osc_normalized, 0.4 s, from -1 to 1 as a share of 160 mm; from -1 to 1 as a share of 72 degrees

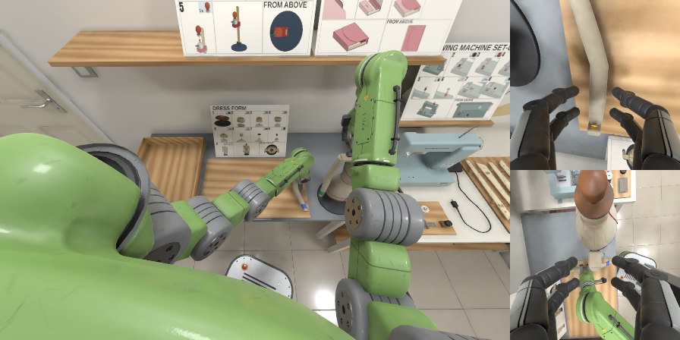R 584 -117 1188, 8 -20 -98, -93 -36 -1, 50, tips 18 -33 147, 18 33 147, -18 33 146, -18 -33 147. L 606 11 825, 23 -4 -97, -37 92 -13, 47, tips 18 32 146, 18 -31 147, -18 -32 147, -18 31 146. Base. Camera 97 27 1664, 48 21 -85, 40 -92 0

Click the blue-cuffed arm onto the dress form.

[0.003, -0.001, -0.001, 0.000, 0.000, 0.000, 0.20, 0.000, 0.000, 0.000, 0.000, 0.000, 0.000, 0.000, 0.000, 0.000, 0.000, 0.000, 0.000, 0.001, -0.001, -0.200, 0.000, 0.000, 0.000, 0.25, 0.000, 0.000, 0.000, 0.000, 0.000, 0.000, 0.000, 0.000, 0.000, 0.000, 0.000, 0.000, 0.000, 0.000, 0.000]
